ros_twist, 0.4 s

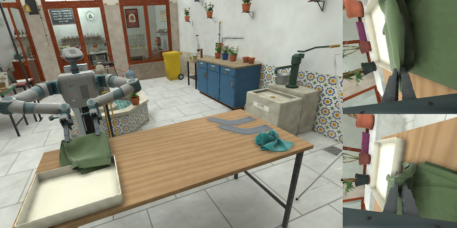R 736 -83 129, 83 0 -56, -56 0 -83, 10. L 737 102 129, 83 0 -56, -56 0 -83, 8. Base. Camera 2011 179 728, -87 30 -39, 36 93 -7

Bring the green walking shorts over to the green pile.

right_twist: {linear: {x: -0.049, y: 0.002, z: -0.033}, angular: {x: 0.00, y: 0.00, z: 0.00}}
right_gripper: {position: 0.005}
left_twist: {linear: {x: -0.051, y: 0.002, z: -0.029}, angular: {x: 0.00, y: 0.00, z: 0.00}}
left_gripper: {position: 0.005}
cmd_vel: {linear: {x: 0.000, y: 0.000}, angular: {z: 0.000}}
